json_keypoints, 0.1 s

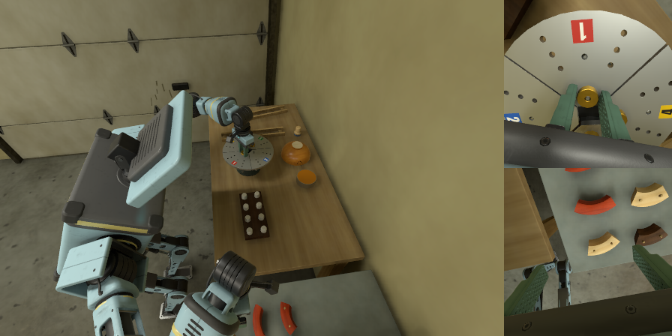R 420 -362 1025, 1 0 -100, 0 -100 0, 110. L 510 300 940, 0 -1 -100, -47 88 0, 29. Base. Camera 429 -549 1769, 10 66 -74, 99 -15 0
{"right": {"points": [419.0, -362.4, 1145.3, 419.9, -297.1, 1025.5, 419.9, -427.1, 1025.2]}, "left": {"points": [511.0, 301.3, 1059.6, 499.1, 322.0, 939.5, 521.8, 278.9, 939.7]}, "base": [0.0, 0.0, 0.000]}

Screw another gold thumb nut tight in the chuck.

{"right": {"points": [419.0, -362.4, 1145.2, 420.0, -297.1, 1025.4, 419.9, -427.1, 1025.1]}, "left": {"points": [510.9, 301.4, 1059.6, 504.9, 308.8, 939.6, 515.9, 292.1, 939.7]}, "base": [0.0, 0.1, 0.000]}
